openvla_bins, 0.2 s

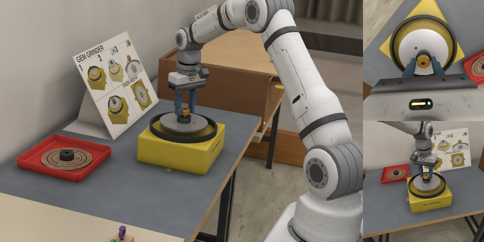R 10 -34 1735, -7 92 38, -80 17 -58, 41. Camera 1597, 7 -92 -38

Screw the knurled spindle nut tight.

128 128 128 134 43 93 95
